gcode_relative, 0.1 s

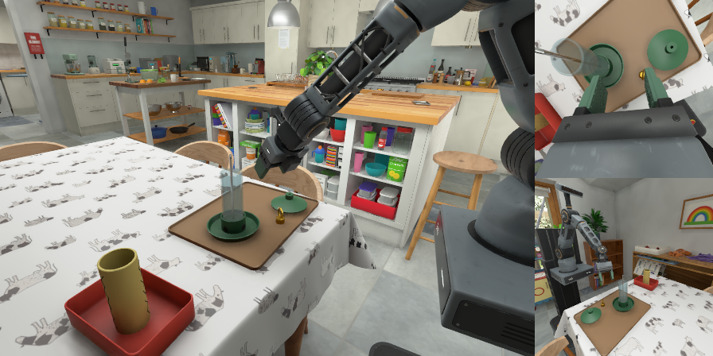R 572 11 187, 54 -30 -78, -50 -87 -1, 59. Camera 290 600 444, 41 -82 -40, -89 -45 1

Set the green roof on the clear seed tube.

G91 G1 X-4.9 Y-18.8 Z-10.8 A0.3 B0.0 C-2.1 S46.3
